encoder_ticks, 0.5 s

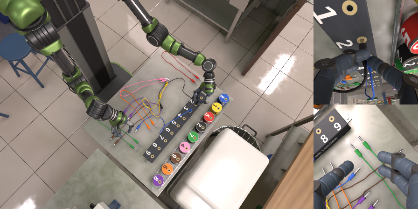R joints 11 5 124 31 -89 116, 560 -273 185, 38 -18 -91, -56 -82 -7, 35, tips 0 -27 146, 12 26 146, -12 26 146. L joints 8 37 56 50 -60 152, 744 167 92, 0 -53 -85, 95 -27 18, 4, tips 0 11 144, 12 -3 143, -12 -18 147. Torso joints 623. Base. Camera 855 -362 1369, -21 26 -94, 76 65 1
2178,2107,3463,2402,1038,3365,35,0,-27,146,12,26,146,-12,26,146,2141,2468,2689,2614,1360,3780,4,0,11,144,12,-3,143,-12,-18,147,623,0,0,2048

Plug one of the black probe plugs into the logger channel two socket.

2178,2107,3463,2402,1038,3364,35,0,-27,146,12,26,146,-12,25,146,2140,2470,2689,2608,1358,3785,8,0,12,145,12,-9,146,-12,-11,146,623,0,0,2048
